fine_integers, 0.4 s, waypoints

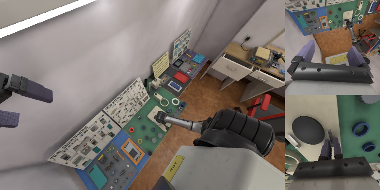R 223 -284 49, 0 0 -100, -3 100 0, 10. L 460 83 753, -16 -22 -96, -26 -93 26, 94. Base. Camera 203 -47 971, 31 -34 -89, -74 -68 0
22328,-28448,4861,395,-31383,-22,1042,45976,8326,75305,28564,-4156,-1915,9400,0,0,0

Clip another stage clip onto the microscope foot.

22330,-28456,4642,396,-31387,-21,42,45978,8327,75302,28563,-4156,-1915,9400,5,-2,0
